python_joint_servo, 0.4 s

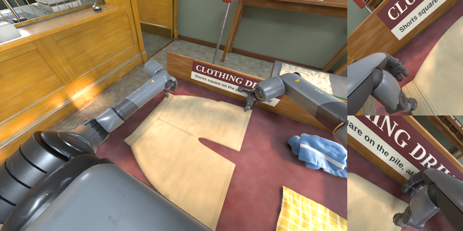R joints 76 29 -76 48 -120 50 -135, 741 -47 57, 1 0 -100, 100 0 1, 50, tips 17 13 124, 27 80 125, 6 80 125, -16 81 121. L joints 17 42 -11 97 33 -68 19, 627 363 50, -1 1 -100, -100 0 1, 51, tips 17 -13 123, 27 -81 125, 6 -80 125, -16 -81 121. Torso joints 635. Base. Head 31 51. Camera 116 39 584, 54 32 -78, 51 -86 0
right.servo_j([1.327, 0.504, -1.323, 0.837, -2.086, 0.870, -2.357])
right.gripper.move(0.050)
right.move_thumb(0.017, 0.013, 0.124)
right.move_index(0.027, 0.080, 0.125)
right.move_middle(0.006, 0.080, 0.125)
right.move_ring(-0.016, 0.081, 0.121)
left.servo_j([0.294, 0.733, -0.201, 1.685, 0.584, -1.190, 0.334])
left.gripper.move(0.051)
left.move_thumb(0.017, -0.013, 0.123)
left.move_index(0.027, -0.081, 0.125)
left.move_middle(0.006, -0.080, 0.125)
left.move_ring(-0.016, -0.081, 0.121)
torso.move(0.635)
base.move(0.000, 0.000, 0.000)
head.move(0.533, 0.892)

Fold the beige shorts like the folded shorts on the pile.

right.servo_j([1.301, 0.433, -1.321, 0.715, -2.080, 0.812, -2.407])
right.gripper.move(0.051)
right.move_index(0.027, 0.081, 0.125)
left.servo_j([0.301, 0.706, -0.229, 1.614, 0.562, -1.128, 0.320])
left.move_index(0.026, -0.080, 0.124)
